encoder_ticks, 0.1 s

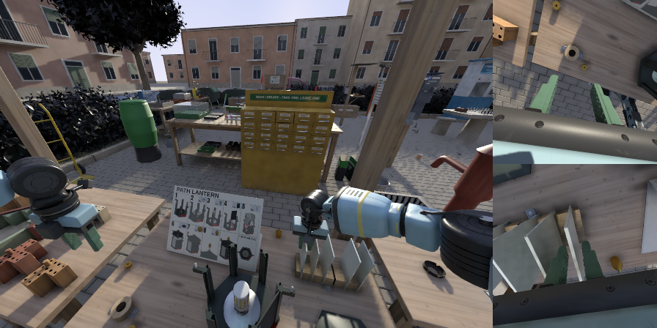R joints 100 28 -108 72 -89 69 -125, 565 -204 868, 0 -1 -100, 19 98 -1, 22. L joints 132 76 -114 109 96 -89 -150, 413 428 1050, 1 0 -100, -4 -100 0, 50. Torso joints 482. Base. Camera 150 4 1433, 88 3 -47, 4 -100 0
3190,2363,818,2862,1039,2835,628,22,3545,2908,750,3290,3143,1040,342,50,482,0,0,2048

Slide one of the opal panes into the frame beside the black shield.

3190,2363,818,2863,1039,2835,628,0,3545,2908,750,3290,3143,1040,342,50,482,0,0,2048
